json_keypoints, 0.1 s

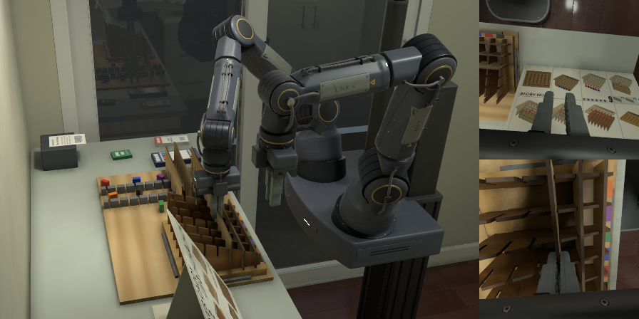R 418 19 113, -1 1 -100, -100 1 1, 3. L 389 332 345, 0 0 -100, 1 100 0, 14. Base. Camera 780 1313 987, -27 -84 -47, -96 29 4
{"right": {"points": [418.5, 17.9, 232.8, 429.2, 18.8, 112.8, 406.4, 19.0, 112.9]}, "left": {"points": [389.4, 332.1, 465.0, 389.3, 349.3, 345.1, 389.1, 315.3, 345.0]}, "base": [0.0, 0.0, 0.000]}

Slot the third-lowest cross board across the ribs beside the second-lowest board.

{"right": {"points": [417.4, 17.8, 216.7, 427.5, 18.9, 96.7, 407.5, 19.0, 96.7]}, "left": {"points": [389.4, 331.8, 465.0, 389.3, 349.2, 345.1, 389.1, 315.2, 345.0]}, "base": [0.0, -0.1, 0.000]}
